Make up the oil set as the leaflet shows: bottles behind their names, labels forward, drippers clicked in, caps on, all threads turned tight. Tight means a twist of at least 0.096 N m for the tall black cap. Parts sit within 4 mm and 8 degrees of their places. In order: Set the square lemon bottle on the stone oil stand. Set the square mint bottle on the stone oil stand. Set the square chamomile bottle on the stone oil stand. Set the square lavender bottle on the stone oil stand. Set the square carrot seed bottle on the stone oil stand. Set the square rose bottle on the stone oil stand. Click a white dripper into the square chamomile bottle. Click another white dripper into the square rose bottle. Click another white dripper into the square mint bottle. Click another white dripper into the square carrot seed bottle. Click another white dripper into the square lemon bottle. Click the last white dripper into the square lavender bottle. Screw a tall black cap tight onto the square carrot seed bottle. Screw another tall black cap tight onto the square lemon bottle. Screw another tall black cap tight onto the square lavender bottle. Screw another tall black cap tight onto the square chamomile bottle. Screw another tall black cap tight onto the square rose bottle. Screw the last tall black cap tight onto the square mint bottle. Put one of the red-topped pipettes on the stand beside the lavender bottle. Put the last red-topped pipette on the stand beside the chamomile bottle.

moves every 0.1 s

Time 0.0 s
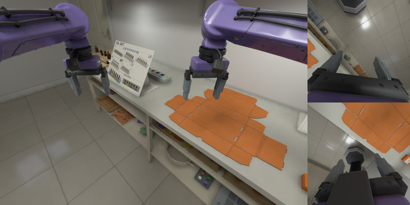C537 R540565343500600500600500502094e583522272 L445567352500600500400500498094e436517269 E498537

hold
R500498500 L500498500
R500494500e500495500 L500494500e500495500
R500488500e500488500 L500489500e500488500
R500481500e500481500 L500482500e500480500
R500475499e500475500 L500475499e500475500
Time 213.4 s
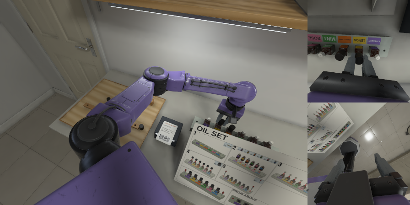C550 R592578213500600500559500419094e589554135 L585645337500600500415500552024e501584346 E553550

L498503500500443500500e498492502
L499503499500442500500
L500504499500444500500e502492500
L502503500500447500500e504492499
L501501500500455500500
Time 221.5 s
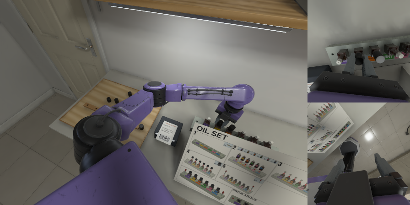C550 R592578213500600500559500419094e589554136 L584648337500600500562500421024e501599343 E553550

L500500501500580499500e500511495
L500500501500581499500
L500500501501577500500e501510495
L500500501501557500500
hold
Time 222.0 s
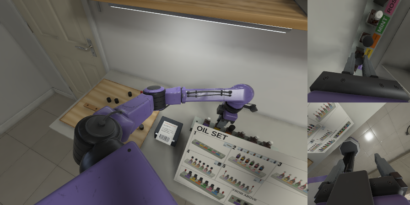C550 R592578213500600500559500419094e589554136 L584648337500600499463500407025e501602341 E553550

hold
hold
hold
hold
L499500501500501500512
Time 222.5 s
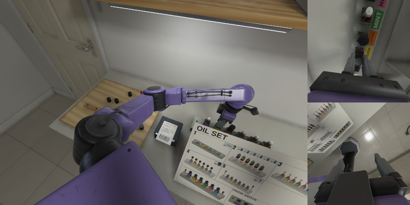C550 R592578213500600500559500419094e589554136 L584648337500600500453500412024e501603341 E553550

hold
hold
hold
L500495500
L500484500
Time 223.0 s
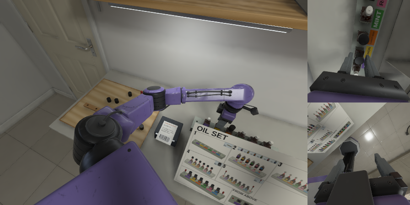C550 R592578213500600500559500419094e589554135 L584648337500600500452500412036e501603341 E553550

L492476505500495500500
L478474512500488500500e480489515
L459479523500478500500e462490522
L442485532500466500500e443490526
L429491539500456500506e430487526
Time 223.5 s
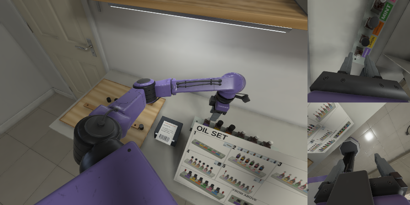C550 R592578213500600500559500419094e589554136 L572639345501600500476501403040e491598348 E553550

L423495542499447501500e423484522
L420498543499443501500e421482515
L420499542499440501500e420479508
L420500542499440501500e421476501
L420500543499441501500e425472495
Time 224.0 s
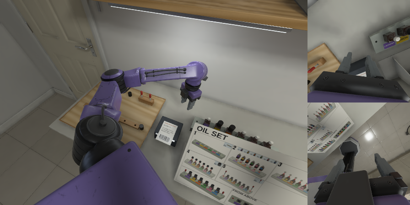C550 R592578213500600500559500419094e589554135 L541638362501600500552500414042e460591354 E553550

L419500544499445501500e429470489
L418500544500450501500
L418500544500461501500
L418500544500476501500
L419500544
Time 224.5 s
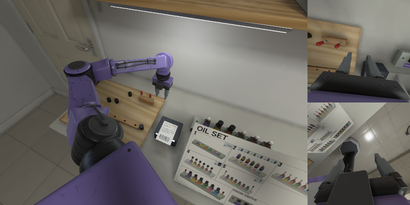C550 R593578213500600500559500419094e589554135 L508639380500600500590500456042e433578348 E553550

L418499545
L418501545
L418502545
L420509544e482484484
L423518542e489488489
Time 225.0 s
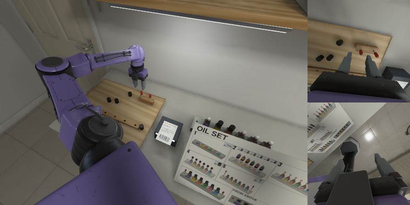C550 R593578213500600500559500419094e589554135 L476640398500600499590499457042e420569339 E553550

L433530536
L449540527
L469543517
L484538508
L494527503
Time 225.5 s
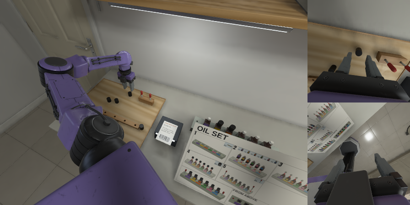C550 R593577213500600500559500419094e589554135 L460654407500600499590500457042e420569339 E553550

L499515500
hold
hold
hold
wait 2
L501505499
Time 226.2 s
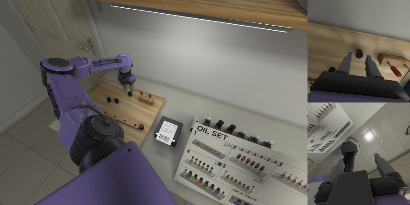C550 R593578213500600500559500419094e589554135 L459657407500600500590500457042e421570340 E553550

L502512499
L501519499
L501522499
L500521500
L500516500
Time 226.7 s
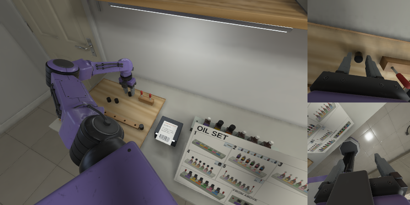C550 R592578213500600500559500419094e589554135 L460664407500600500590500457042e422572341 E553550

L500509500
hold
hold
hold
L500500500500500500472
hold
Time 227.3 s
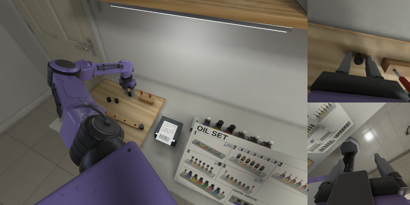C550 R593578213500600500559500419094e589554135 L460666407500600500590500457030e423573342 E553550

hold
hold
L500498500
L501489500
L502476499
L506457496
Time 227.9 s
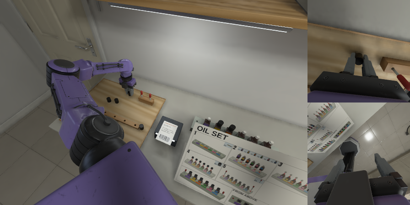C550 R593578213500600500559500419094e589554135 L460663407500600500590500457024e422572341 E553550

L513441492
L526433485
L540433477e494486493
L556445469
L568459463
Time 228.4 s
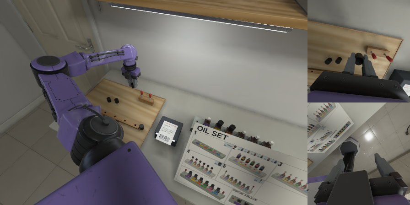C550 R593578213500600500559500419094e589554136 L471639401500600501590500457024e419567338 E553550

L575476458
L579487456499499500500
L580495455500491500500
L580498456500480500500
L576499458500464500500
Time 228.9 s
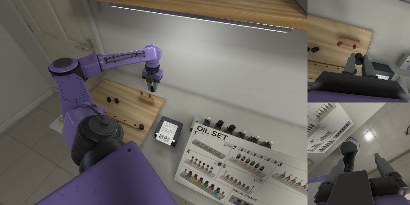C550 R593578213500600500559500419094e589554135 L502633383500600500593500464024e428574345 E553550

L571500460500449500500
L565499463500439500500
L560500466500434500500e546523516
L557499468500432500500
L554500470500431500500
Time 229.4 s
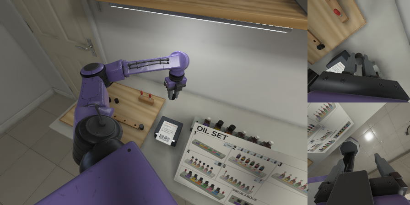C550 R592578213500600500559500419094e589554135 L528633369499600500591501541024e446584353 E553550

L553500470501431500500e548509509
L553500471501431500500e549505507
L554500470501432499500e550505504
L555500470500432499500e552500502
L557502468500433499500e554497499
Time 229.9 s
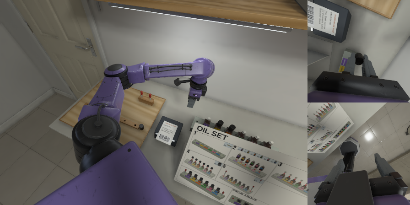C550 R592578213500600500559500419094e589554135 L549633357499600500520500598024e466587355 E553550

L558504467500435500500e557497495
L555508469500443500500
L548513473501453499500
L533517481501469499500
L518519489
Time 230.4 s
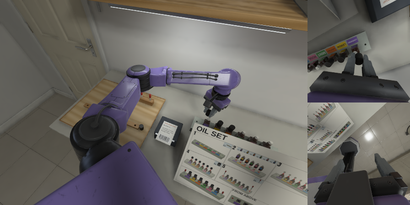C550 R592578213500600500559500419094e589555136 L570637345499600500448499585024e487586353 E553550

L507515496
hold
hold
hold
hold
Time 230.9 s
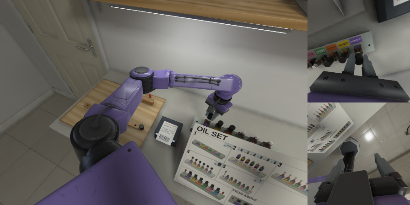C550 R593578213500600500559500419094e589555135 L572641344500600500443500582024e488587352 E553550

L500504500500496500500e498504500
L500509500500490500500e500507499
L500512501499476500500e501506499
L500512501500463500500e500500500
L499509501500452500500e499496501
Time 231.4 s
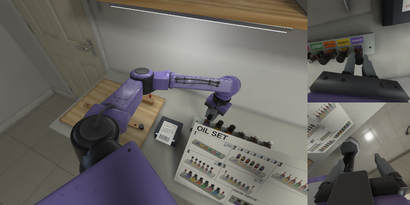C550 R593578213500600500559500419094e589554135 L572644344500600500427500569024e489588351 E553550

L498506500500445500500e497493502
L499503499500443499500e498493502
L500503498500442499500
L501503499500444500500e502495500
L502502500500447500500
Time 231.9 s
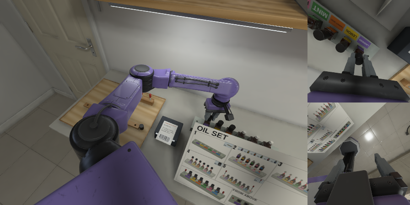C550 R593578213500600500559500419094e589554135 L572646344500600500400500499024e488585352 E553550

L501501500499455500500
L499501500500465500500
L499502500500478500500
L499504501
L500505500
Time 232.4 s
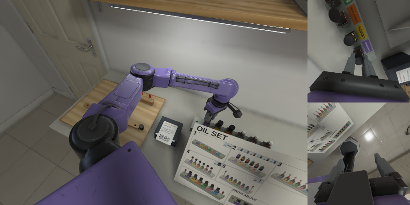C550 R593578213500600500559500419094e589554135 L572647344500600500411500454024e489584352 E553550

hold
hold
hold
L500501500500524500500e499509499
L500501500500549500500
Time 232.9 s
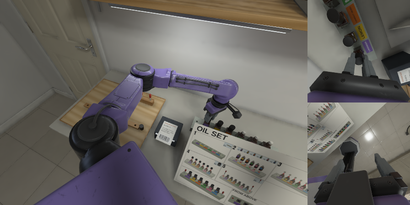C550 R593578213500600500559500419094e589554135 L572647344500600500407500463024e489584352 E553550

L500501500500569500500e497512499
L500501501500576500500e498511499
L500501501500578500500e499513498
L500501501500579500500
L500501501500579500500e498512498
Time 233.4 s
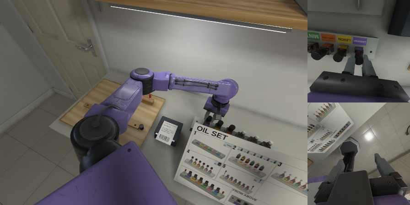C550 R593578213500600500559500419094e589554136 L572647344500600500422500562024e488589352 E553550

L500501501500579500500
L500501500500579500500e499513497
L500501500500579500500
L500501500500579500500e500514496
L500501500500579500500
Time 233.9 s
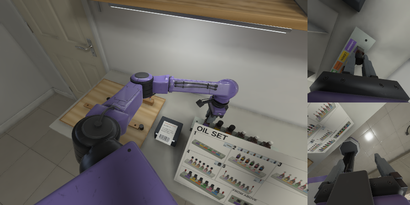C550 R592578213500600500559500419094e589554135 L572648344500600500519500598024e488593351 E553550

L500501500500579500500e500514496
L500501500500579499500
L499501500500579499500e499514496
L499501501500579499500
L500501501501579500500e500512496
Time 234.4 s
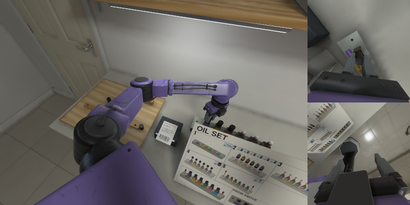C550 R593578213500600500559500419094e589554135 L572648344500600499596500528024e488598349 E553550

L500501501501579500500
L500501500501579500500e501512495
L500501501500579500500
L500501501500579500500e501513494
L500501501500579500500
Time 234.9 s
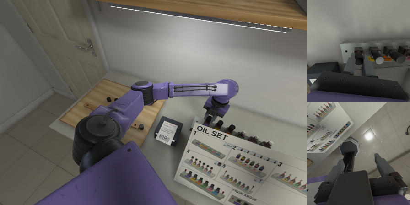C550 R592578213500600500559500419094e589554136 L572648344500600499569500427024e489601348 E553550

L499501500500579499500e500513494
L500501500501579499500
L500501500500580499500e501512494
L500501501500575500500
L500501501500555500500e501510495
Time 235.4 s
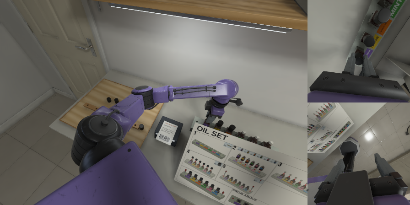C550 R592578213500600500559500419094e589554135 L572648344500600500468500405024e489606345 E553550

L500501501500527500510
L500500501500488500500
L500500500500455500500e499494503
L500499500500432500500
L499499500500423500500e498491505
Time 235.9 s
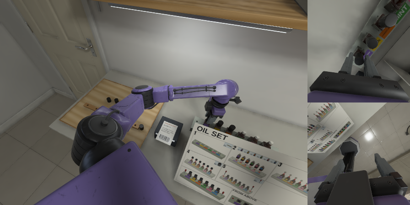C550 R592578213500600500559500419094e589554135 L572648344500600500502500400034e489605346 E553550

L500499500500420500500
L500500499500420500500e499491505
L500499500500420500500e500489505
L500500500500419500500e499491504
L499499500500419500500
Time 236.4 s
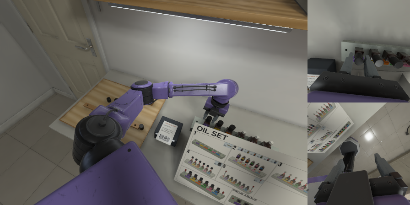C550 R593578213500600500559500419094e589554135 L572648344500600500590500457034e488601348 E553550

L500500500500419500500e500489504
L500499500499420500500
L500500500499420500500e500491503
L500500500499420500500
L499500500500419501500e500491503
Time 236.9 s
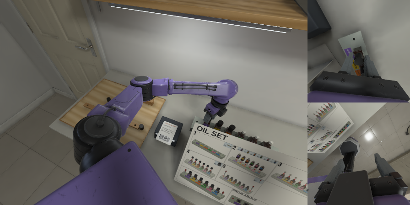C550 R592578213500600500559500419094e589554135 L572648344501600500578500562034e488597349 E553550

L500499500500419501500
L500500500500419500500e500490503
L500500500500420500500e499489503
L500500500500420500500e500491502
L500500500499420500500
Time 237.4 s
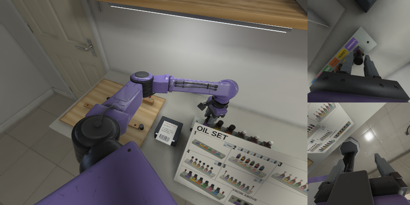C550 R592578213500600500559500419094e589554135 L572648344500600500478500598034e488592351 E553550

L500499500499423500500e500490502
L500500500500444500500
L499500500500472500486
L500500500500512500500
L500500500500545500500e498507499
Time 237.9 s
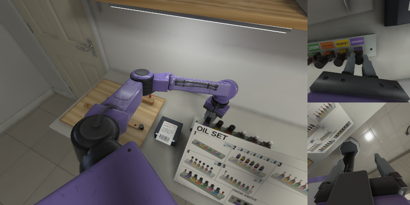C550 R592578213500600500559500419094e589554135 L572648344500600500435500576024e488590351 E553550

L500500500500568500500
L500500500500577500500e499514497
L499500500500580500500
L499500500500580500500e501514496
L499500500500581500500
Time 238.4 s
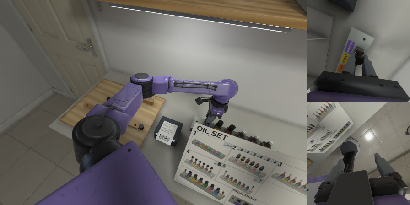C550 R592578213500600500559500419094e589554135 L572648344500600500534500594024e488594350 E553550

L499500500500581500500e500512496
L499500500500581500500
L499500500501580500500e501512496
L499501500501580500500
L500500500501580500500e501513495
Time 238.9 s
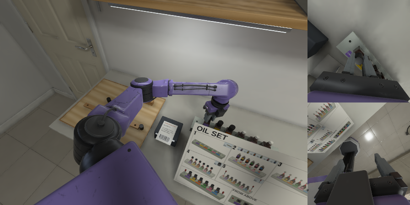C550 R592578213500600500559500419094e589554135 L572648344500600500599500510024e488598349 E553550

L500500501500581500500
L500500501500581500500e500512495
L499500501500581500500e501512495
L499500501501580499500
L499500500501580499500e501512495
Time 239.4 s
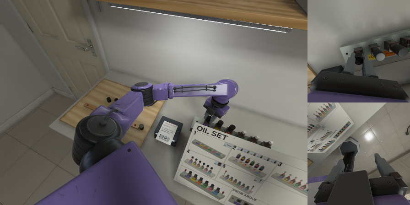C550 R592578213500600500559500419094e589554136 L572648344500600499553499415024e488603347 E553550

L500500500501580500500
L500501501501581500500e502512493
L500501501501577500500
L500501501500557500500e501509495
hold
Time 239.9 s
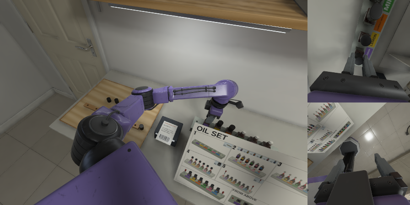C550 R592578213500600500559500419094e589554136 L572648344500600500458500409024e489606345 E553550

hold
hold
L499500501500502500500
hold
hold
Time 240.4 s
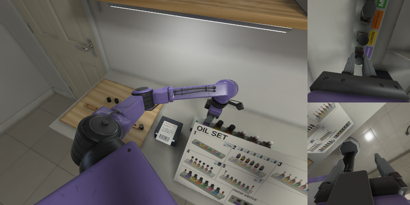C550 R592578213500600500559500419094e589554136 L572648344500600500452500412024e489607345 E553550

hold
L499500501500500500512
hold
hold
hold
L500494499
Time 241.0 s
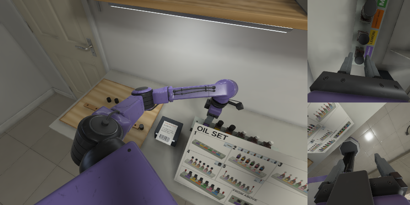C550 R593578213500600500559500419094e589554135 L572648344500600500452500412036e489607345 E553550

L500484499
L495476502500490500500
L486475505500474500500e489484511
L476479509500457500500e478483514
L469486510500444501500e470484514
